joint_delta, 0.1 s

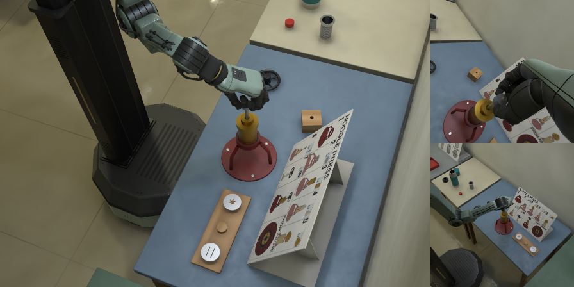R joints 33 12 106 32 -97 -52, 547 -165 285, 0 0 -100, 88 48 0, 18, tips 19 38 148, 31 76 150, 7 73 149, -13 49 77. Torso joints 827. Base. Camera 903 -930 1388, -29 47 -84, 91 41 -8

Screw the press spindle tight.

R476457557419569655485t503524492i498487496m500488495r500500497 B500500500
